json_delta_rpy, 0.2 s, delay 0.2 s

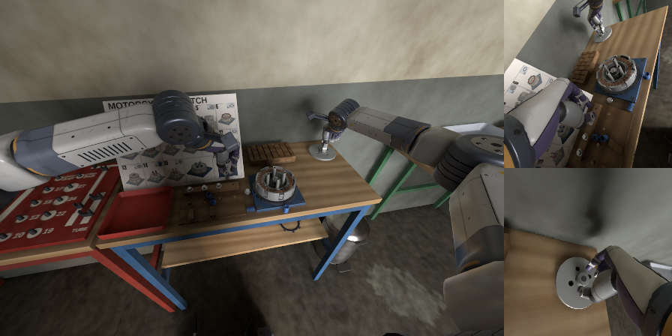R 715 -439 874, -1 0 -100, 88 -47 -1, 23, tips 15 20 125, 15 73 126, 6 44 74, -10 40 66, -21 39 60. L 510 -17 977, 0 -1 -100, -74 67 0, 2, tips 15 -34 125, 16 -59 126, 7 -44 74, -10 -40 66, -22 -39 60. Base. Camera 133 -15 1307, 75 -13 -65, -18 -98 0

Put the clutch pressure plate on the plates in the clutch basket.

{"right": {"position": {"x": 0.2, "y": -0.4, "z": -2.8}, "rotation": {"roll": 0.0, "pitch": -0.2, "yaw": -0.2}}}
